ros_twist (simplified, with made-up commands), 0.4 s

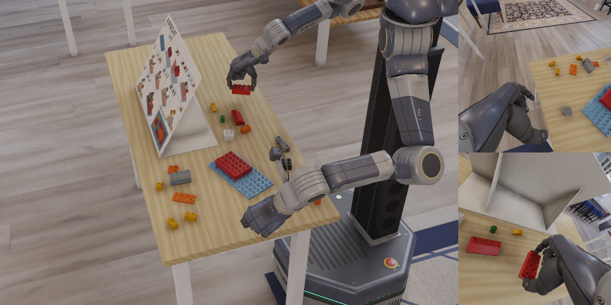R 278 -350 58, 0 0 -100, 85 -52 0, 37, tips 15 11 124, 16 83 126, 6 43 68, -10 40 60, -21 40 55. L 477 271 113, -27 -50 -82, -95 0 31, 47, tips 15 -4 124, 15 -89 125, 6 -43 74, -10 -40 66, -21 -39 60. Base. Camera 861 1092 1111, -26 -71 -66, -93 36 -2

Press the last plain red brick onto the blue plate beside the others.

right_twist: {linear: {x: 0.076, y: 0.215, z: 0.012}, angular: {x: 0.01, y: 0.00, z: 0.43}}
right_gripper: {position: 0.022}
right_thumb: {thumb_x: -0.002, thumb_y: -0.015, thumb_z: 0.003}
right_index: {index_x: -0.003, index_y: 0.016, index_z: 0.005}
right_middle: {middle_x: 0.000, middle_y: 0.000, middle_z: -0.007}
right_ring: {ring_x: 0.000, ring_y: 0.003, ring_z: -0.004}
right_little: {little_x: -0.003, little_y: 0.001, little_z: -0.007}
left_twist: {linear: {x: 0.000, y: 0.000, z: 0.000}, angular: {x: 0.00, y: 0.00, z: 0.00}}
left_gripper: {position: 0.047}
left_thumb: {thumb_x: 0.000, thumb_y: 0.000, thumb_z: 0.000}
left_index: {index_x: 0.000, index_y: 0.000, index_z: 0.000}
left_middle: {middle_x: 0.000, middle_y: 0.000, middle_z: 0.000}
left_ring: {ring_x: 0.000, ring_y: 0.000, ring_z: 0.000}
left_little: {little_x: 0.000, little_y: 0.000, little_z: 0.000}
cmd_vel: {linear: {x: 0.000, y: 0.000}, angular: {z: 0.000}}
